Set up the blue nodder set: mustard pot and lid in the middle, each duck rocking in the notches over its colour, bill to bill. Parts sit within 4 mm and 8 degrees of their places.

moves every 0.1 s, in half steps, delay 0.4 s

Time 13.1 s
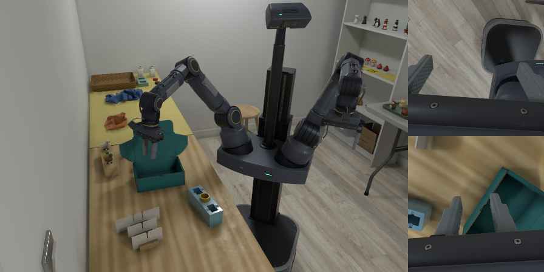C529 R442679533491599488421500561036e481610610 L626655515500600500409500541110e655599587

R413494565493508505500e484512520
R414496567495506506500
R414498567495506506500
R416504570495508508500
R424514572495508508500
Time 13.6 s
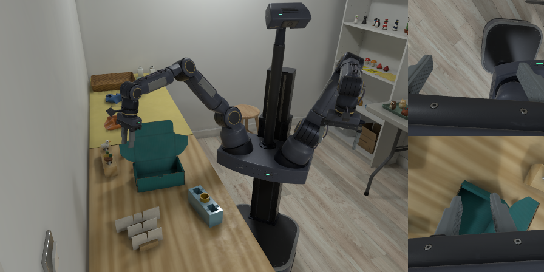C529 R417674547486598484425500566036e477613615 L626655515500600500409500541110e655599587

R435526578495506506500
R447538581495506506500
R461552582495506506500
R475562582496506504500
R484566579498504504500
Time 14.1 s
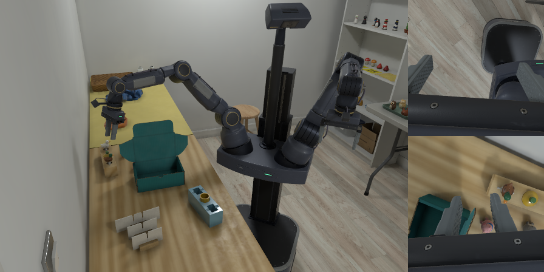C529 R397675563481596481429500570036e471617620 L626655515500600500409500541110e655599587

R486568579498504504500
R488560571498504504500
R492544555498504502500
R496526534
R500512516
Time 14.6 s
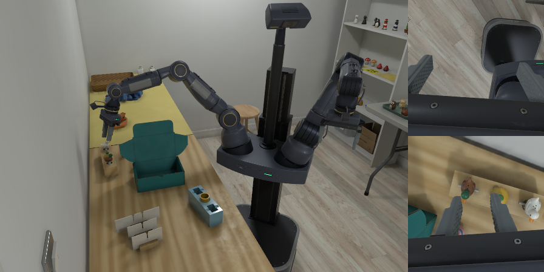C529 R385690586476595478433500574036e470619629 L626655515500600500409500541110e655599587

hold
hold
hold
hold
hold
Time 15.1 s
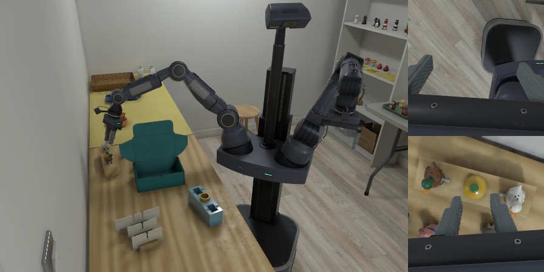C529 R383700598474594478435500576036e469621635 L626655515500600500409500541110e655599587

R502496498
hold
R502498500
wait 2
R498516496e489512505
R493536491
R489548489
R489546489
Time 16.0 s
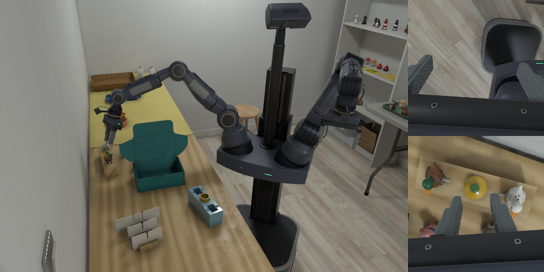C529 R383700598474594478435500576036e469621635 L626655515500600500409500541110e655599587

R493542489
R493536491
R496522496
hold
hold
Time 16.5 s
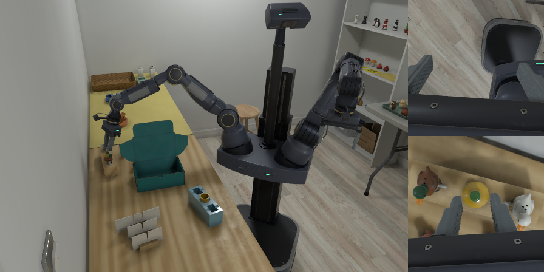C529 R381708596474594478435500576036e464626634 L626655515500600500409500541110e655599587

R504496502500500500471
hold
hold
R502498500
hold
hold
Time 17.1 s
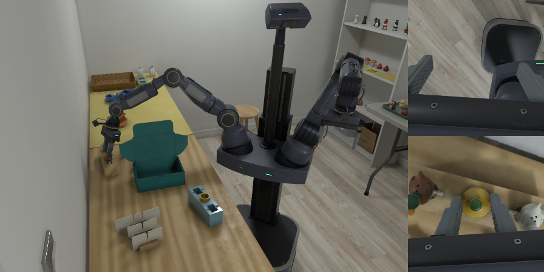C529 R379714594474594478435500576036e462629633 L626655515500600500409500541110e655599587

hold
hold
R502470500
R502442500
R502422500
R502422500
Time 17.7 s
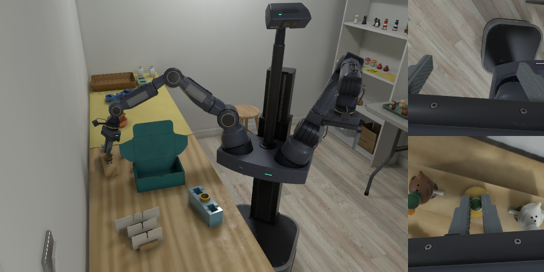C529 R379714594474594478435500576014e462629633 L626655515500600500409500541110e655599587

R507420493
R512424483
R524426462
R536430441
R546436428
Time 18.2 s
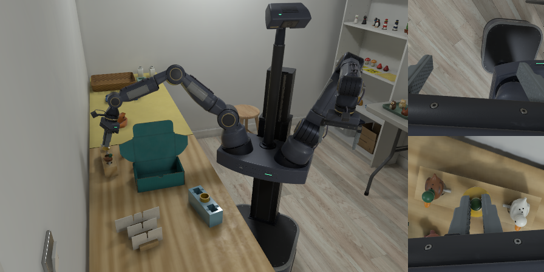C529 R379701594474594478435500576014e466624633 L626655515500600500409500541110e655599587

R551438421
R551440421
R551440419
R551442419
R555446421
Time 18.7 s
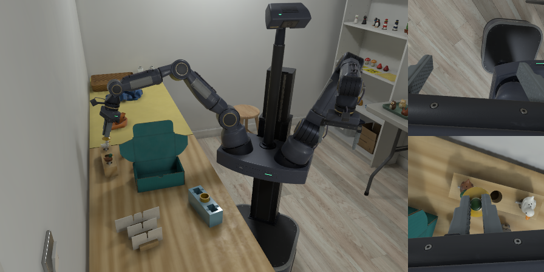C529 R386683583474594478435500576014e472617629 L626655515500600500409500541110e655599587

R564456424
R574470427e521484488
R586486433e524482497
R593502441
R594516450
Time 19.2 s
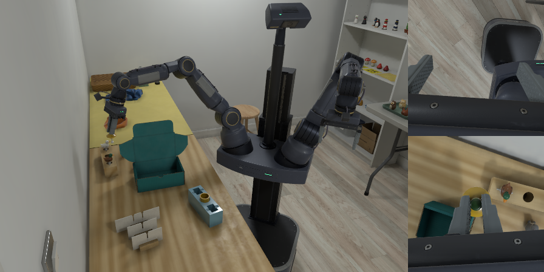C529 R399668561474594478435500576014e477612622 L626655515500600500409500541110e655599587

R597524454
R597528458
R597528458
R597528458
R599528458
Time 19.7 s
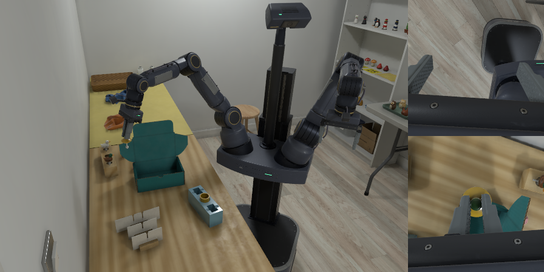C529 R421666544474594478435500576014e484607620 L626655515500600500409500541110e655599587

R599528458
R599528458
R597528458
R599528458e500506466
R597528458
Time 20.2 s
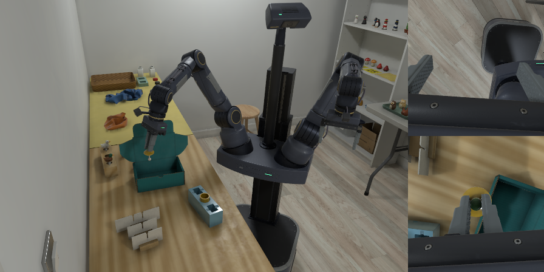C529 R446674533474594478435500576014e489604618 L626655515500600500409500541110e655598587

R597528458498500500500
R597528458
R599528458
R597532460
R588534463
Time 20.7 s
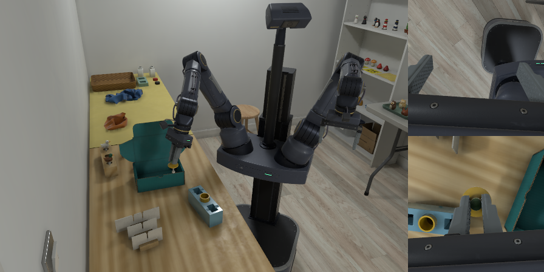C529 R472681521474594478435500576014e490605610 L626655515500600500409500541110e655599587

R565538473
R538536484
R517524494
hold
hold
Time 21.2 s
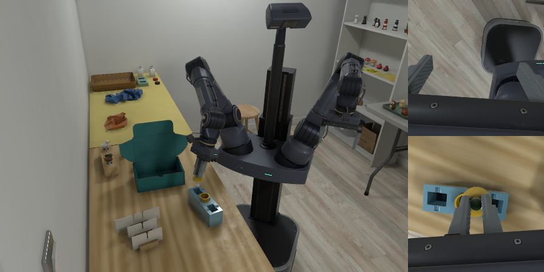C529 R497690510474594478435500576014e494607595 L626655515500600500409500541110e655599587

hold
hold
hold
R498500504
hold
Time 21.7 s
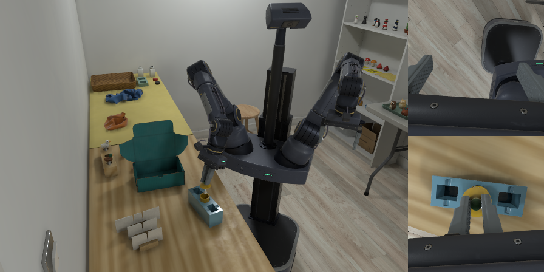C529 R502695508474594477435500576014e495609590 L626655515500600500409500541110e655599588

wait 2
R500514502e493508491
R500530502e492512485
R500538502
R500538504
R500534504
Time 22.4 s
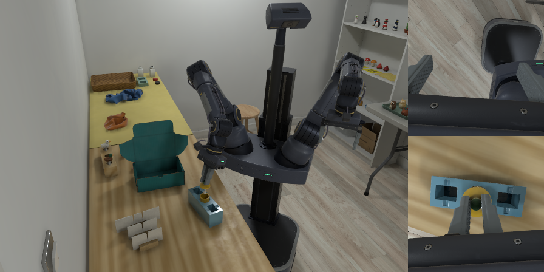C529 R501695508474594477435500576014e495609590 L626655515500600500409500541110e655599587

R500528502
R500522502
R500516502
hold
hold
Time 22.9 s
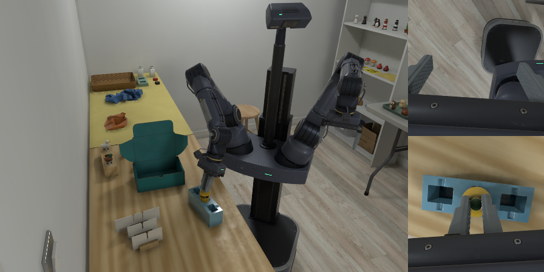C529 R501705508474594477435500576014e494611586 L626655515500600500409500541110e655598587

hold
R500498502500500500517
hold
hold
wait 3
R503484506
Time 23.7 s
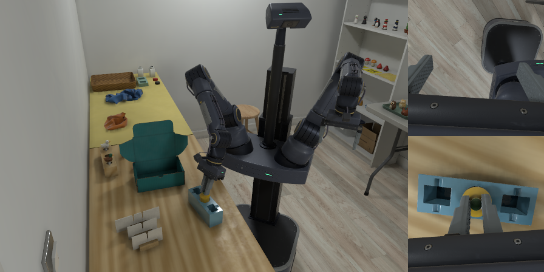C529 R501708508474594477435500576014e494612585 L626655515500600500409500541110e655598588

R509460511
R498438518500502500519
R475432526502504498500
R443440528502504498500
R417454527502506496500
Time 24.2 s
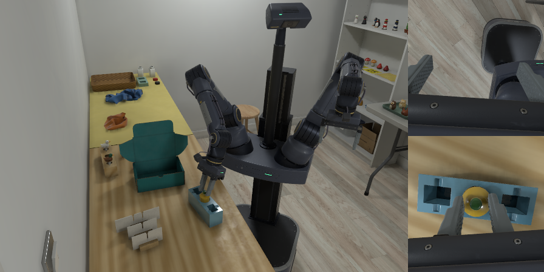C529 R501707508474594478435500576031e494612585 L626655515500600500409500541110e655598587

R399462527504508496500
R395466527504508496500e474504537
R395466527502508496500
R395464527502508496500
R397464527502508496500
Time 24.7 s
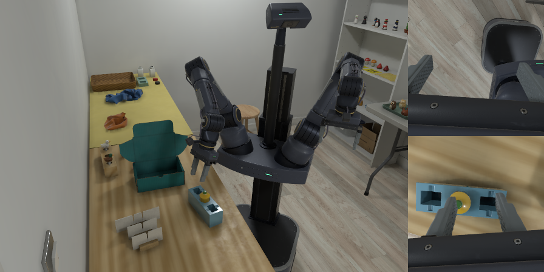C529 R492692514475595480437500578050e492607597 L626655515500600500409500541110e655598587

R396464529504508496500
R394466529502508496500
R396468529502508496500
R394472535502508496500
R395476539503508494500
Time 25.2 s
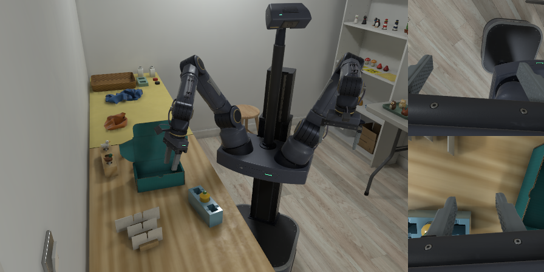C529 R464683521477596484443500582050e487607606 L626655515500600500409500541110e655599587

R395482545503508494500e466528498
R400488548504508496500e464530498
R402494554504508496500
R404496556502508496500
R405502558502508496500
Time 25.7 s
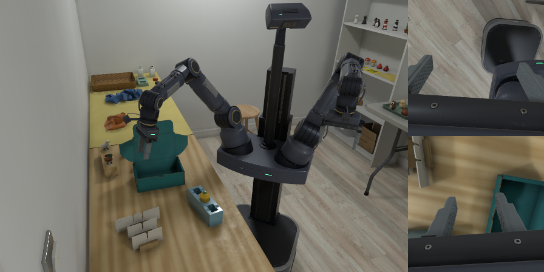C529 R436675529481597488449500586050e481611607 L626655515500600500409500541110e655599587

R407508563502508496500
R414520569502508496500
R426534577502508496500
R441548580502508496500
R457560582502506496500
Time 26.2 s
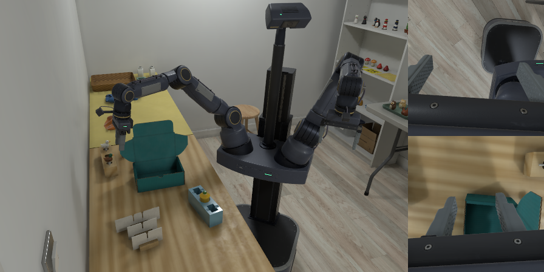C529 R413674541484598492454500589050e472620605 L626655515500600500409500541110e655599588

R471570583500506498500
R477572580500504498500
R482566573502504498500
R488552555
R494532536500502500500
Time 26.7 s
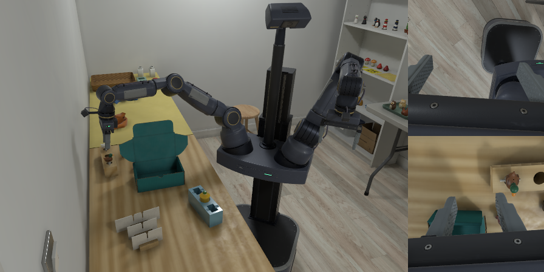C529 R392685562489599496461500592050e463629609 L626655515500600500409500541110e655599588

R498512516
R502500504
hold
hold
hold
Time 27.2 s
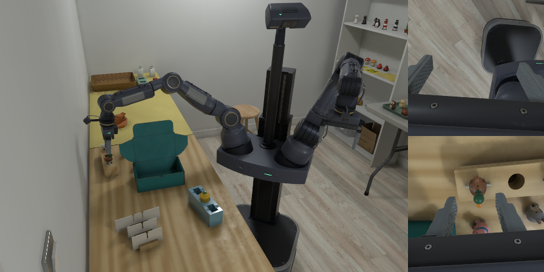C529 R387700578490599496464500593050e461630618 L626655515500600500409500541110e655599587

hold
R504496500
hold
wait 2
R500518500e492512503
R498538500
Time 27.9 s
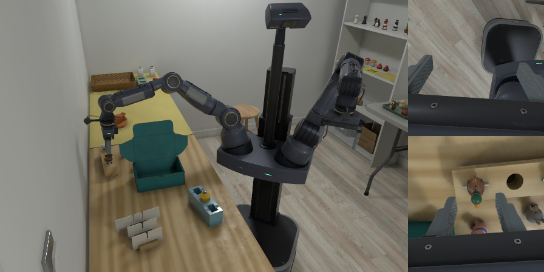C529 R387700579490599496464500593050e461630618 L626655515500600500409500541110e655599587

R498550500
R498548498500500500500
R498544500
R498540502
R498522502
hold
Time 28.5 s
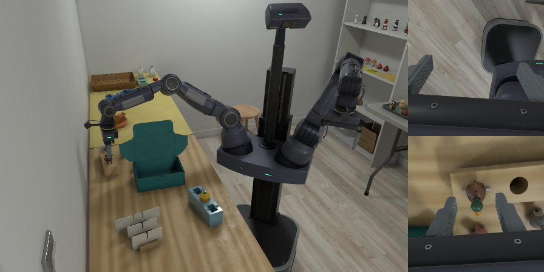C529 R387707578490599496464500593050e459633618 L626655515500600500409500541110e655599587

hold
R502496500500500500467
hold
hold
hold
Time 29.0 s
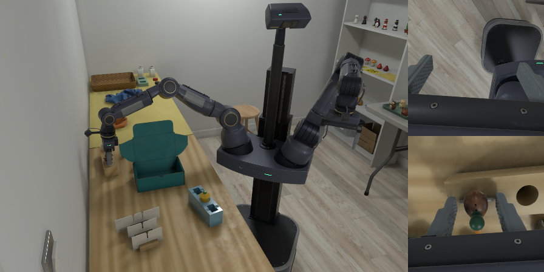C529 R386715578490599497464500593050e457636618 L626655515500600500409500541110e655599587

hold
hold
hold
hold
R502470502
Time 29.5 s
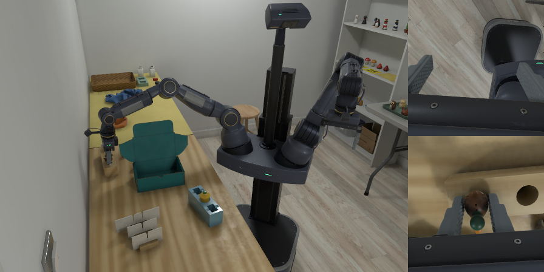C529 R386715578490599497464500593028e457636618 L626655515500600500409500541110e655599587

R502442502
R502422500
R505422494
R509424475
R513434449
R526444422500506500500
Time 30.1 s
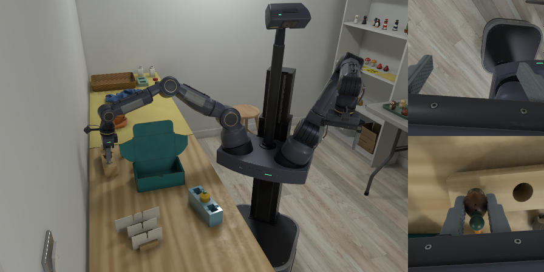C529 R386710578490599497464500593027e459634618 L626655515500600500409500541110e655599587

R540460410500516500500
R554478409500526500500
R563492414500532500500
R567496415498534500500e520486466
R570498413498536500500e518492462
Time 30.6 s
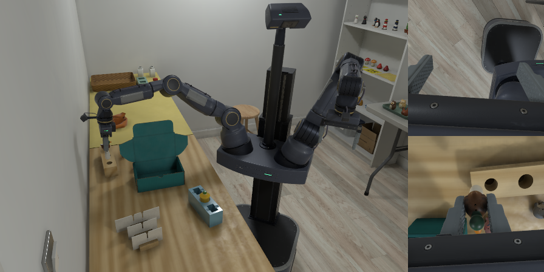C529 R389692568491599497465500594027e461632611 L626655515500600500409500541110e655599587

R571500415498538500500
R577500418500538500500
R580496426500538500500
R588498433500538500500
R596498444500540500500
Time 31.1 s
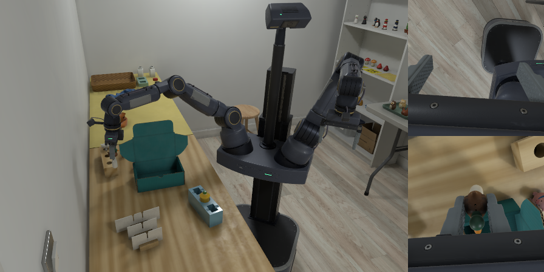C529 R404689545490599499493500600027e466628600 L626655515500600500409500541110e655599588

R601498454498542500500
R608496467498542500500
R611498482500540500500e536466502
R611498500500536500500e533464514
R611498512500534498500
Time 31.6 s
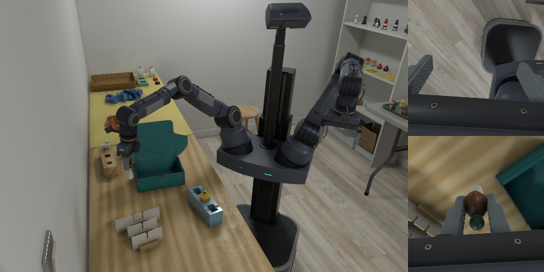C529 R426690526490599503527500596027e475625590 L626655515500600500409500541110e655599588

R613496520500534498500
R610498524500532500500
R612502524500532500500
R609506520500532498500
R608520505500534498500
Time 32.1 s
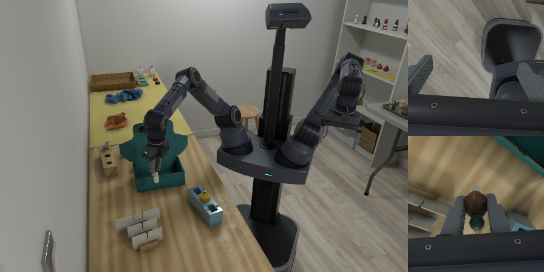C529 R454690522491599506558500581027e484615591 L626655515500600500409500541110e655599588

R598532488500532500500
R574536482500526500500
R550530481498520500500
R523516490
hold
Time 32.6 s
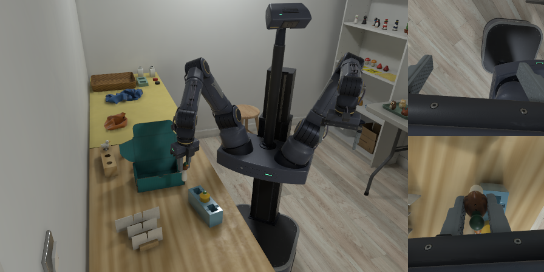C529 R483691526494599508579500561027e494607595 L626655515500600500409500541110e655599587

hold
R500498502
hold
hold
R500500502
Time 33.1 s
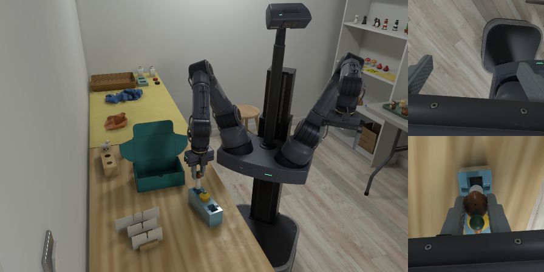C529 R495698523495600508587501549027e497608590 L626655515500600500409500541110e655599587

R498500502
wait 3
R500508502500502500500
R500518500e491508489
R500528500500502500500e489512487
R500534500
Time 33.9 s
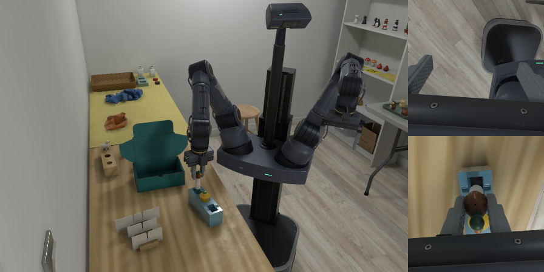C529 R494698523495600508587501549027e497608590 L626655515500600500409500541110e655599587

R502538502
R500538502
R500536502
R500532502
R500526502
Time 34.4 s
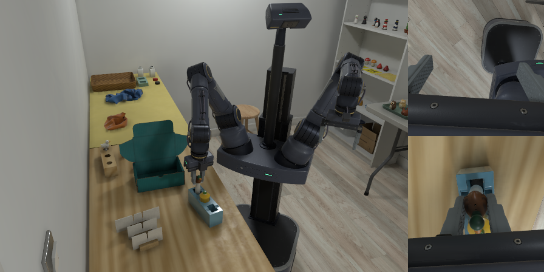C529 R494705522495600509588500548027e496610587 L626655515500600500409500541110e655599587

R500518502500500500500
hold
hold
hold
R500500502500500500518
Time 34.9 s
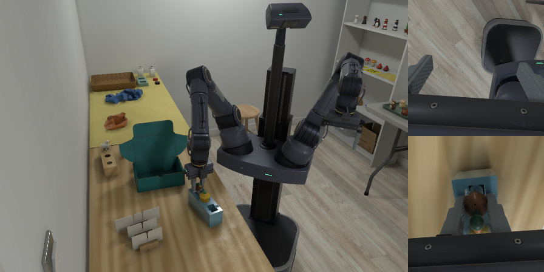C529 R494713522495600509588500548027e495612584 L626655515500600500409500541110e655599588

hold
hold
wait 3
R502482500
R502456498
R502432496
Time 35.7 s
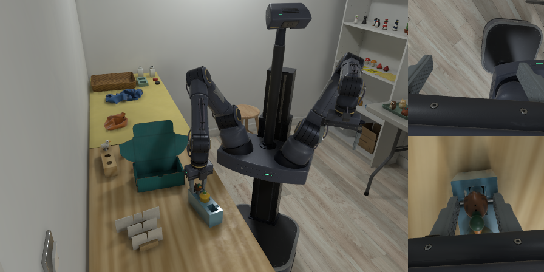C529 R494714522495599509588500548045e495613583 L626655515500600500409500541110e655599587

R500422498
R491420507500496500505
R476418520502490500500
R458418534504484502500
R443420546504480502500
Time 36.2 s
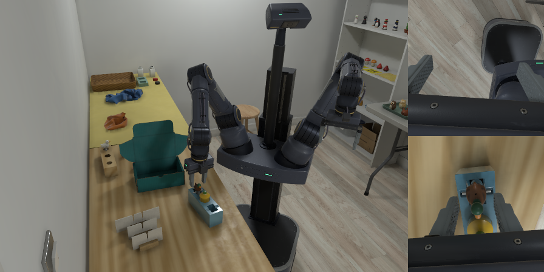C529 R494706522495599509588500548045e496611586 L626655515500600500409500541110e655599588

R436420554504478502500e488482559
R434420557504478502500
R432420557504476502500
R434422555504476502500
R432424555504476504500
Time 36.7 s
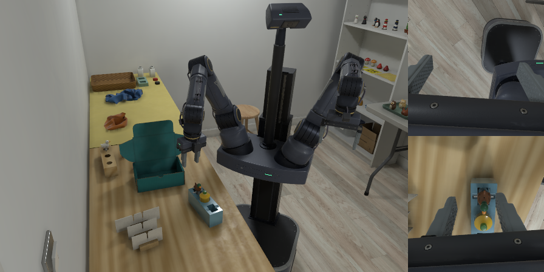C529 R485683529493599510581500558050e496605597 L626655515500600500409500541110e655599587

R429430559504476504500
R425440562504474504500
R421454566504472504500
R414468569504470504500
R410480573503468506500
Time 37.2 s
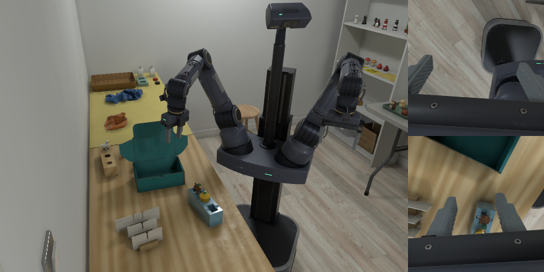C529 R467663543488599510567500575050e495601611 L626655515500600500409500541110e655598587

R410492573503468506500
R410496573503468506500
R412498571503468506500
R412498571501468506500
R410504573501468506500
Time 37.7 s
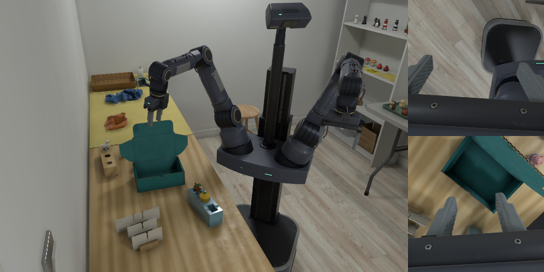C529 R445654560481598509545501589050e496600621 L626655515500600500409500541110e655598587

R414514569501468506500
R416528568501468506500
R419542564501470506500
R425558560499472506500
R434570553499476506500
